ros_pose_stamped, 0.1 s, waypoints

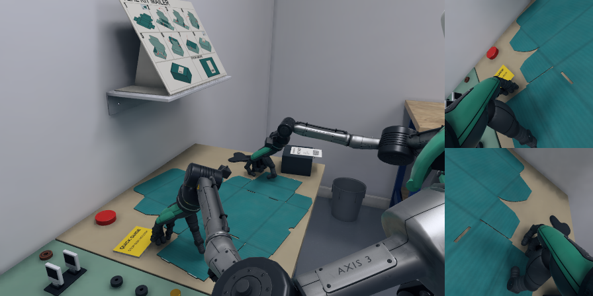R 646 -214 0, -15 -1 -99, 98 14 -15, 29, tips 16 16 107, 16 77 107, 7 44 74, -10 40 66, -22 39 60. L 560 237 21, -13 -1 -99, -98 -14 13, 96, tips 15 12 123, 21 -106 124, 4 -106 125, -13 -107 122, -28 -104 102. Base. Camera 66 636 521, 63 -69 -37, -74 -68 1
right_pose: {position: {x: 0.6464, y: -0.2138, z: -0.0003}, orientation: {x: -0.654, y: -0.752, z: 0.053, w: 0.052}}
right_gripper: {position: 0.0294}
right_thumb: {thumb_x: 0.0163, thumb_y: 0.0162, thumb_z: 0.1068}
right_index: {index_x: 0.0162, index_y: 0.0773, index_z: 0.1069}
right_middle: {middle_x: 0.0066, middle_y: 0.0440, middle_z: 0.0744}
right_ring: {ring_x: -0.0098, ring_y: 0.0401, ring_z: 0.0660}
right_little: {little_x: -0.0215, little_y: 0.0394, little_z: 0.0599}
left_pose: {position: {x: 0.5597, y: 0.2372, z: 0.0215}, orientation: {x: 0.752, y: -0.655, z: -0.047, w: 0.047}}
left_gripper: {position: 0.0960}
left_thumb: {thumb_x: 0.0151, thumb_y: 0.0120, thumb_z: 0.1231}
left_index: {index_x: 0.0211, index_y: -0.1057, index_z: 0.1242}
left_middle: {middle_x: 0.0039, middle_y: -0.1056, middle_z: 0.1246}
left_ring: {ring_x: -0.0125, ring_y: -0.1069, ring_z: 0.1216}
left_little: {little_x: -0.0281, little_y: -0.1044, little_z: 0.1022}
base: {forward: 0.0000, left: 0.0000, turn_left: 0.000}

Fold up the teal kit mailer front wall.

right_pose: {position: {x: 0.6466, y: -0.2137, z: -0.0032}, orientation: {x: -0.655, y: -0.752, z: 0.054, w: 0.052}}
right_gripper: {position: 0.0296}
right_thumb: {thumb_x: 0.0164, thumb_y: 0.0160, thumb_z: 0.1067}
right_index: {index_x: 0.0161, index_y: 0.0773, index_z: 0.1074}
right_middle: {middle_x: 0.0066, middle_y: 0.0440, middle_z: 0.0745}
right_ring: {ring_x: -0.0098, ring_y: 0.0402, ring_z: 0.0663}
right_little: {little_x: -0.0213, little_y: 0.0395, little_z: 0.0595}
left_pose: {position: {x: 0.5576, y: 0.2376, z: 0.0158}, orientation: {x: 0.751, y: -0.655, z: -0.053, w: 0.055}}
left_middle: {middle_x: 0.0040, middle_y: -0.1073, middle_z: 0.1258}
base: {forward: 0.0000, left: 0.0002, turn_left: 0.000}
